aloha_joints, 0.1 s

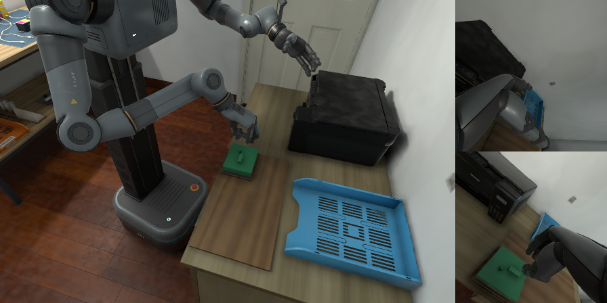R joints 18 33 -57 119 1 -75 56, 467 -18 152, 3 2 -100, 97 26 3, 20, tips 17 29 123, 25 65 125, 6 65 125, -13 40 66. L joints -12 56 -11 133 31 -27 127, 544 198 355, 45 -89 -10, -80 -45 41, 96, tips 17 13 122, 29 -106 123, 6 -107 125, -18 -107 121. Torso joints 733. Base. Camera 711 -608 718, -32 63 -71, 87 48 4
[-0.207, 0.969, -0.188, 2.323, 0.534, -0.479, 2.211, 1.00, 0.017, 0.013, 0.122, 0.029, -0.106, 0.123, 0.006, -0.107, 0.125, -0.018, -0.107, 0.121, 0.307, 0.571, -1.002, 2.084, 0.017, -1.301, 0.977, 0.21, 0.017, 0.029, 0.123, 0.025, 0.065, 0.125, 0.006, 0.065, 0.125, -0.013, 0.040, 0.066, 0.733, 0.000, 0.000, 0.000]

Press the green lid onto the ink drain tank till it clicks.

[-0.207, 0.968, -0.188, 2.324, 0.534, -0.479, 2.212, 1.00, 0.017, 0.013, 0.122, 0.029, -0.106, 0.124, 0.006, -0.107, 0.125, -0.018, -0.107, 0.121, 0.324, 0.569, -0.982, 2.124, 0.045, -1.355, 0.961, 0.21, 0.017, 0.028, 0.123, 0.025, 0.065, 0.125, 0.006, 0.065, 0.125, -0.013, 0.040, 0.066, 0.733, 0.000, 0.000, 0.000]
